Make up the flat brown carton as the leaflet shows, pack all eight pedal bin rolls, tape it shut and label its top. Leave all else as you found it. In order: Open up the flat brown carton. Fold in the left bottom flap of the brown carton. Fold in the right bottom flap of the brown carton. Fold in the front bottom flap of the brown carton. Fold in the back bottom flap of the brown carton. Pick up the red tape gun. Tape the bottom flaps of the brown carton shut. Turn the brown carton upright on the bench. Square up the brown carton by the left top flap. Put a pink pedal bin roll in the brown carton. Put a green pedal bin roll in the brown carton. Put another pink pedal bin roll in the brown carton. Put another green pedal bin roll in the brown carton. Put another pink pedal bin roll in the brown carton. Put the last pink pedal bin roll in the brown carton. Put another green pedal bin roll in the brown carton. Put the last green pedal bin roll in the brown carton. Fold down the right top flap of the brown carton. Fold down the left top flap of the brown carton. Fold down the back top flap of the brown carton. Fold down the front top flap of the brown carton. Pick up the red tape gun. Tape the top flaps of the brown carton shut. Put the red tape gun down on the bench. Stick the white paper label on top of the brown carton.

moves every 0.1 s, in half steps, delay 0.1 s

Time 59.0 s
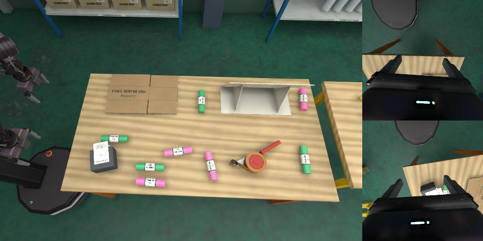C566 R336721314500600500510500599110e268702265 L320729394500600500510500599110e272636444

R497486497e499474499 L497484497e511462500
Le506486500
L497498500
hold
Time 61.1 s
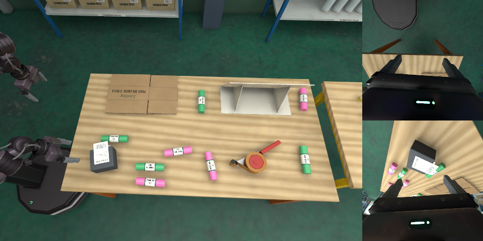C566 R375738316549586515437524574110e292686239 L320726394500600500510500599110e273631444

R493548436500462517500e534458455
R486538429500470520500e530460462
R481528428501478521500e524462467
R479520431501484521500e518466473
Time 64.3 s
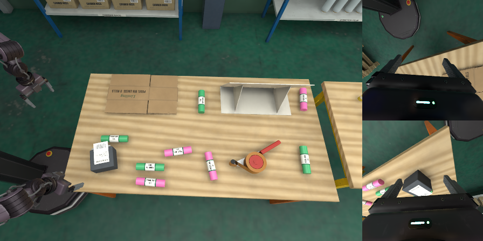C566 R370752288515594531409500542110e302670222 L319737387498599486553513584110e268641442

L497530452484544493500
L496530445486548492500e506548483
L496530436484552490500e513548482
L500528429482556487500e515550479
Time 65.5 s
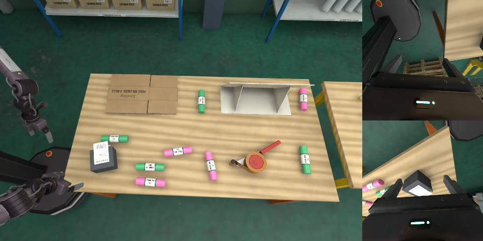C566 R370752288515594531409500542110e302670222 L318755337489590457590490457110e282670426

L494508415486580466500e559520455
L494508421487582465500e562514452
L496508431491582463500e563508450
L496508439493582462500e565500452
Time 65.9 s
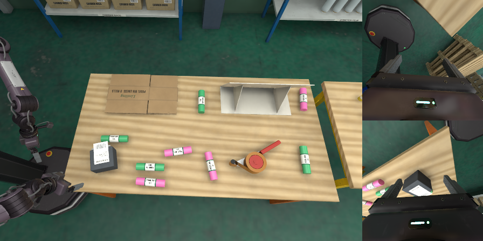C566 R370752288515594531409500542110e302670222 L318757319485589456542465416110e294675416

L497510449493582462500e563494453
L501512459496582462500e561488453
L507512470498580462500e559484452
L513514479503578463500e556478452
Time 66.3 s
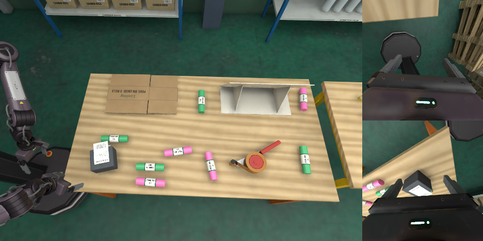C566 R370752288515594531409500542110e301670222 L318760308485591462473459413110e308674405

L517514486504576465500e555474453
L523514494506574466500e551470457
L527514504507572467500e545468460
L531512508508568469500e542466460
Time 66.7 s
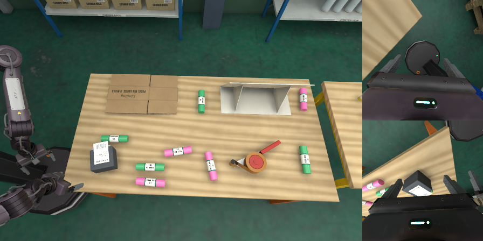C566 R370752288515594531409500542110e301670222 L323764306491596472420477444110e320668395

L537510514511564472500e538466462
L542506517513560473500e534464463
L544504518513554476500e528466466
L542504520514550477500e524468470
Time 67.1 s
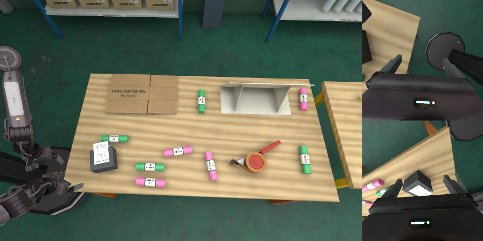C566 R370752288515594531409500542110e301670222 L332766309501598482401499488110e328660387

L544502521514544480500e523468472
L542498520513540482500
L538496518513534484500
L534496517513528487500
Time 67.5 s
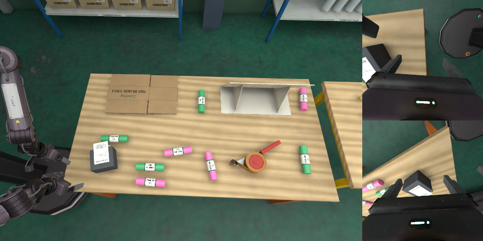C566 R370752288515594531409500542110e301670222 L342767313512599490404514523110e333654381

L530494515510524490500
L521494513506518491500
L516496510504512493500e507486487
L509498506504508496500e506490486
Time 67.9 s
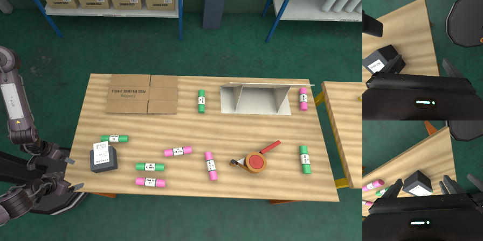C566 R370752288515594531409500542110e301670222 L348766316518598495410519539110e335650379

hold
hold
hold
hold
L496498501
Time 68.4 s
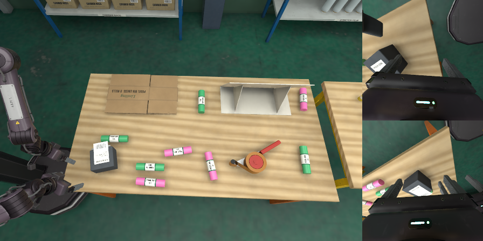C566 R370752288515594531409500542110e301670222 L349766316519598495411519542110e336648377

L494498503
hold
hold
hold
B500502499
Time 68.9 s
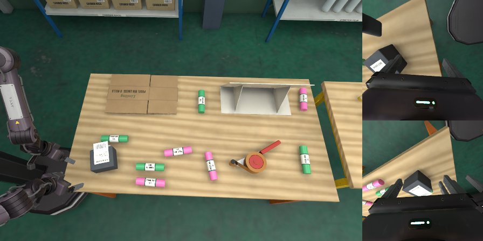C566 R370752288515594531409500542110e301670222 L349766317519598495411519542110e336648378

B499506498
B498511497
B497515496
B496520494
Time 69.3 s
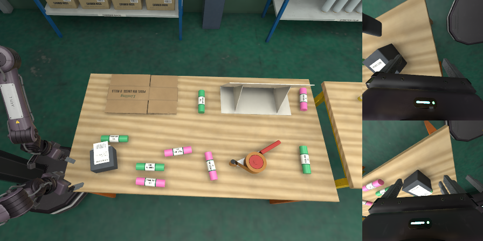C566 R369752289515594531410500543110e301670224 L349766318519598496411519542110e336648380

L499498504 B495525493
B495529491
B494533490
B494537489
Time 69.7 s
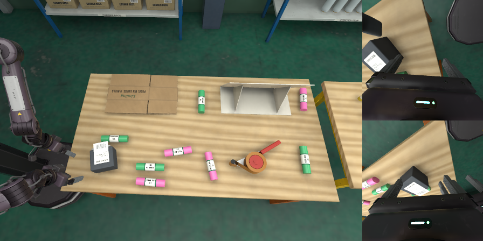C566 R368752297515594530411500545110e298670234 L348765327519598495412519544110e337648388

B493541488
B492545486
B492548485
B491551485
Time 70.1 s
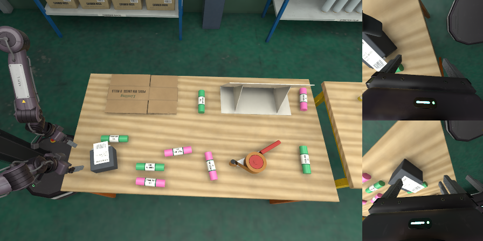C566 R366752311517594530412500548110e294670250 L347765341519598494414519547110e338648403

B491554484
B490557483
B490560482
B490562482
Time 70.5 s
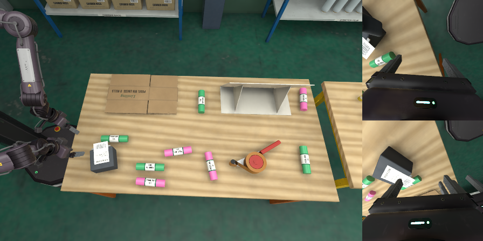C566 R364752329518594529415500553110e289670272 L347765360518598493417519552110e341648422

B489564481
B489565480
B489566480
B489567480
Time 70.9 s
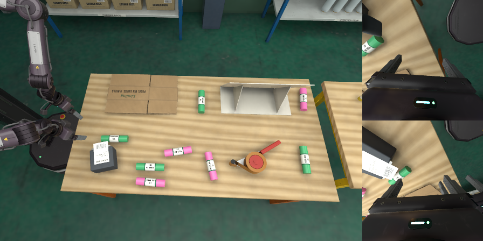C566 R363752351520594528418500558110e285670298 L348765383518598492420519557110e346648445

B488568480
B488568479
B489568479
B489568480
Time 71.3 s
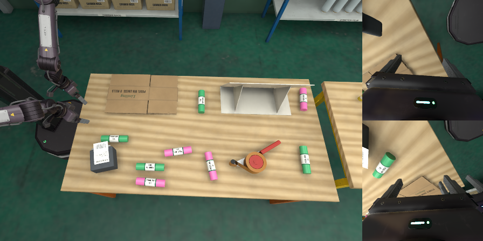C566 R364752374521594526422500563110e282670326 L351765407517598491424519562110e352648469

B489567481
B489566480
B489564480
B489562481
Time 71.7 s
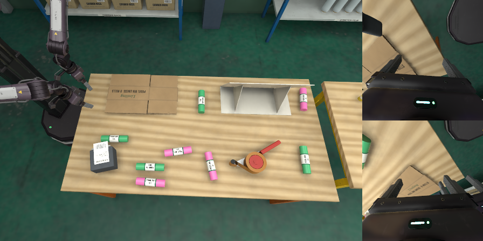C566 R366752397523594525426500567110e281670354 L355765431517598490428519566110e361648493

B490560482
B491558483
B491556483
B491553484
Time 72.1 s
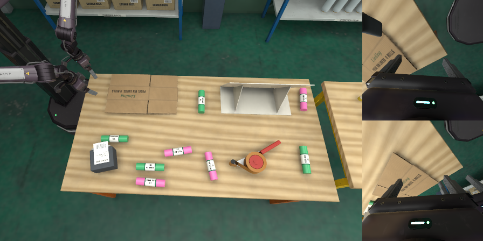C566 R369752417525594524430500572110e282670380 L360765452516598489432519570110e369648513

B491550485
B491546487
B492542487
B493538488
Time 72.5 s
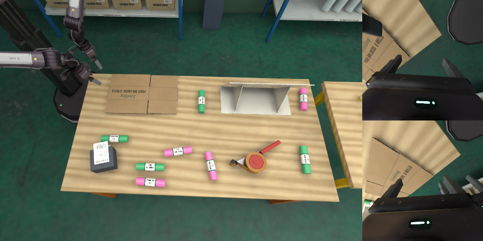C566 R373752434526594522434500575110e284670401 L365765469516598488435519573110e377648530

B494535489
B495531491
B496526492
B496522494
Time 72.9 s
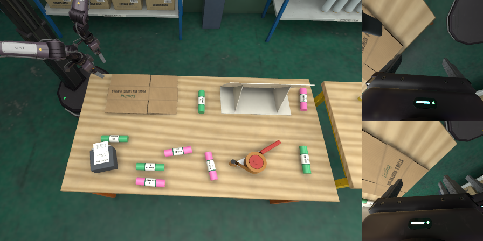C566 R375752446526594521436500577110e285670415 L369765481515598488437519576110e383648541

B497517495
B498512496
B498508497
B499504499
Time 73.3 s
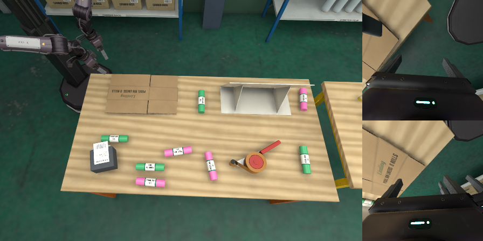C566 R377752452527594521437500578110e287670423 L371765487515598487439519577110e386648547

B502504496
B507510488
B512519478
B517528469
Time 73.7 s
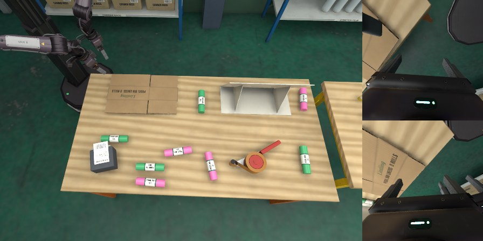C566 R377752451527594521439500579110e287670424 L372765486515598487440519578110e389648547

B521535461
B525541454
B529546448
B532549443
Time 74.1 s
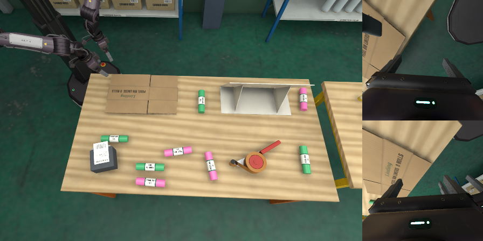C566 R383752448529594517449500586110e291670431 L383765483513598486450519584110e406648541

B534552439
B535555436
B536556435
B537555435
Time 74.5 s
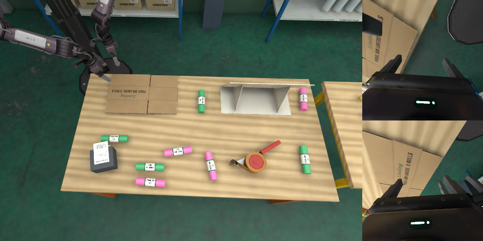C566 R391752439532594512466500594110e296670441 L396765474510598483466519592110e430648527

B536554437
B533552440
B531548444
B528543450
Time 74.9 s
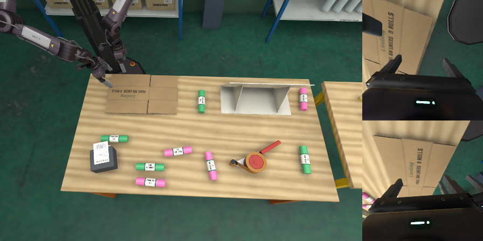C566 R398752429534594505485500599110e305670449 L410766462507598482485519597110e453648507

B524538456
B519531464
B515524472
B510517481
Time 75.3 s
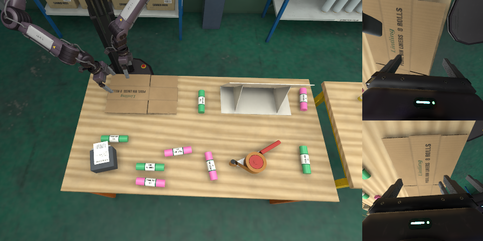C566 R401752422534594500499500600110e311670454 L418766452504598481499519598110e466648491

B505509490
hold
hold
hold
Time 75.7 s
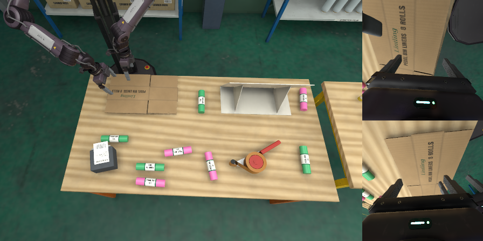C566 R401752419534594499502500600110e313670456 L419766450503598481502519598110e470648486

hold
hold
hold
hold
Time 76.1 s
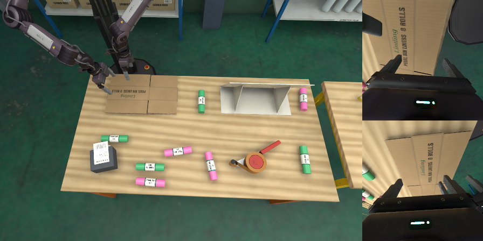C566 R400752420534594499502500600110e313670456 L419765450504598481502519598110e469648486

hold
hold
hold
R499528507500500500460 L500498511500500500460
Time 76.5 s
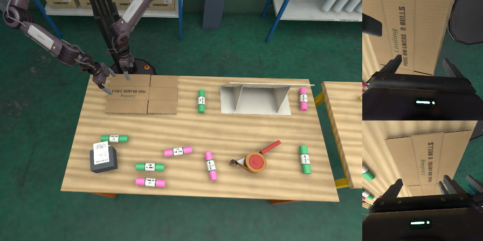C566 R401752419534594499502500600110e313670456 L419765450503598481502519598110e469648486

R500556511500500500460 L499498518
R501566516500500500460 L499498516
R500560514
R499536510 L500500503
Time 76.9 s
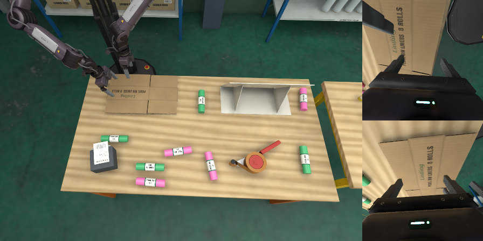C566 R401762421534594499503500600110e315673458 L419765452503598481502519598090e470648487

R496510504500500500460
R499498501500500500460
R499496501500500500472
hold
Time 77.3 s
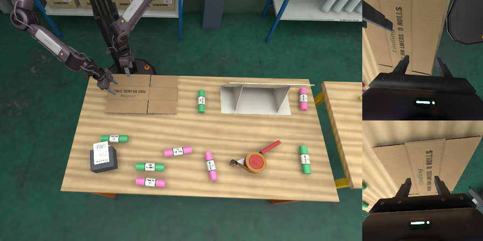C566 R400767422534594500502500600054e317674459 L419765452503598481502519598070e470648487

hold
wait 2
R500498503
R503498503
hold
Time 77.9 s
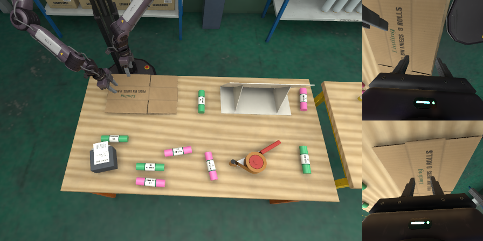C566 R401767422534594500502500600041e317674459 L419765452503598481502519598070e470648487

hold
hold
R509528506 L504516504
R517558508 L510536507
R517564508 L513542507
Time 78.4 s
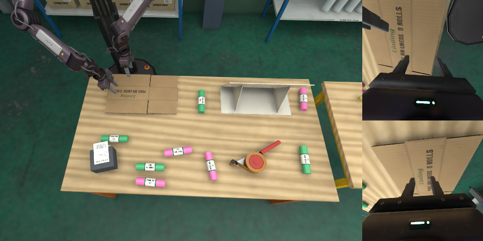C566 R402770422534594500502500600041e319675459 L419767452504598481502519598070e470649487

R511554506499498501500 L513540507
R501538504 L511540506
R493526504499500501500 L510538507
R489522503500500503500 L504522504
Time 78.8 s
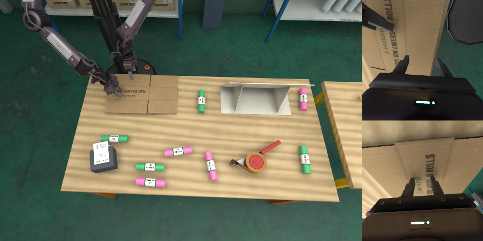C566 R404782423533594500501500600041e328678461 L422777454504598481502519598070e468654488

R489520503500500503500
R489522503
L501500499500498500500
hold
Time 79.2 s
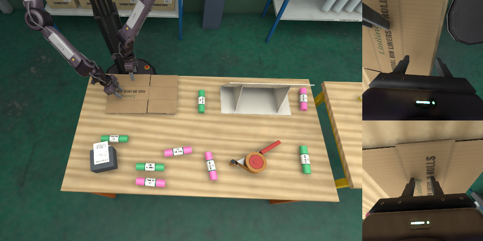C566 R404784423533594499501500600041e330678462 L422779454503598481502519598070e467656489

hold
hold
hold
hold
L500500497
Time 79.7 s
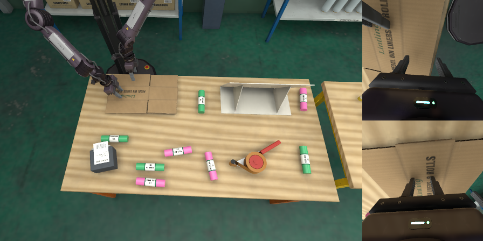C566 R404784423533594500501500600041e330678462 L422780454504598481502519598070e467656489

hold
L499498499
L499498499
hold
L500504500
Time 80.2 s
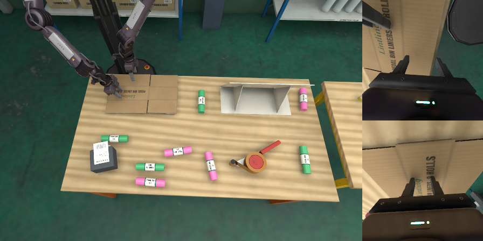C566 R404784423533594500501500600041e330678462 L422779454504598481502519598070e467656489

R489520503 L499514499
R489518506 L500520497
R489518509501500504500 L500520497
R489518511 L499514496
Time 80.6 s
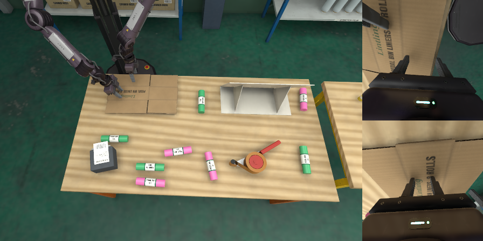C566 R404784423533594499501500600041e330678462 L423782453504598481502519598070e466658489

L500506489
L499500484497500500500
L499496482
L499490479494500500500
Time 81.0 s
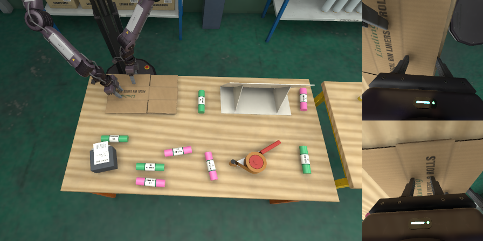C566 R404784423533595499501500600041e330678462 L422784452504598481502519598071e464659489

L499478479494500500500
L499470482
L499470482
L499470482
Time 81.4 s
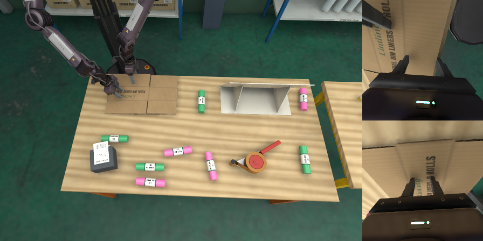C566 R404784423532595499502501600040e330678462 L423781451504598480503520598071e465657488

L497470480
L497470480
L497470480497498500500
L497470477
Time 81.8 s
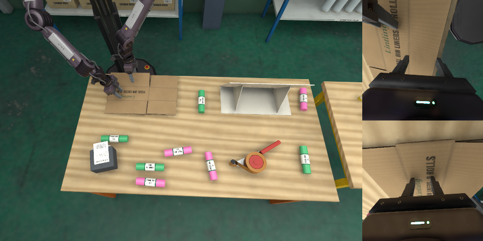C566 R404784423532595499502500600040e330678462 L423776449504598480503520598071e467654487

L499472476
L499474476
L500474475
L499476473
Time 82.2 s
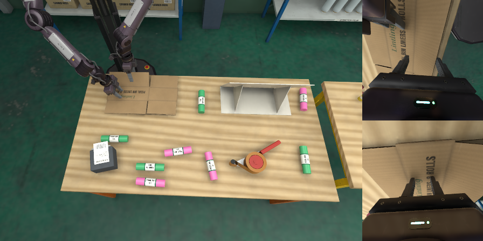C566 R404784423533595499502500600040e330678462 L422771447504598481503519598071e468651486

L500478475
L501486476499498501460
L501500482499498501460
L501508484497500500460
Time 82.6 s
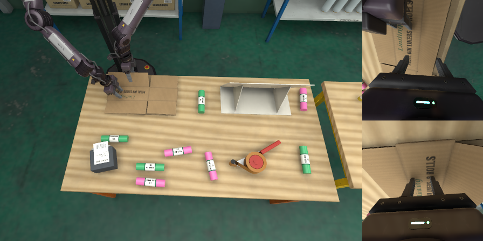C566 R404784423533595499502500600040e330678462 L422767443503598481502519598071e467649485

L500512486
L501514484
L500514483496498499460
L500512486497498500460
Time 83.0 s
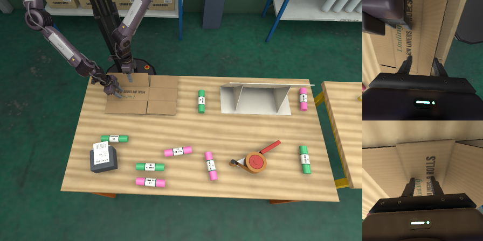C566 R404784423533595499502501600040e330678462 L422769442503598482503518598047e466650485

L500506492497498500468
hold
hold
hold
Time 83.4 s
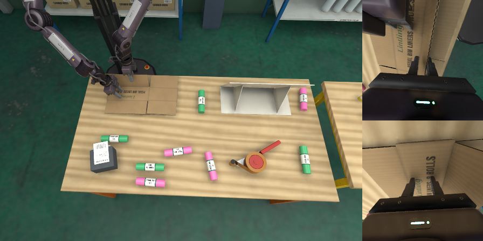C566 R404784423533595499502500600040e330678462 L422771441503598481502519598013e465651485

hold
hold
hold
hold
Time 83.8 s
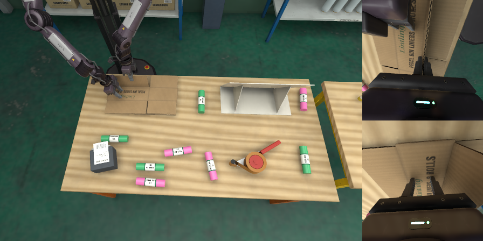C566 R404784423533595499502500600040e329678462 L422771440503598479503520598003e465651485

R494482509501498501540
R499444501
R494404469
R476390448500500497500 L501502504
